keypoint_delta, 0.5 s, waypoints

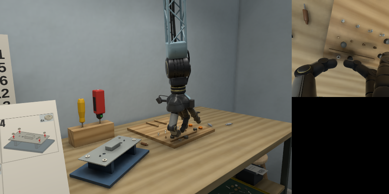R 139 300 848, 7 99 9, 58 -11 81, 16, tips 0 -21 158, 30 123 159, 0 18 160, -30 124 157. Camera 349, 0 17 99, 100 2 0

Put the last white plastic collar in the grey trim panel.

R499527498496500498501499505t500500500i500503497m500500500r500500501
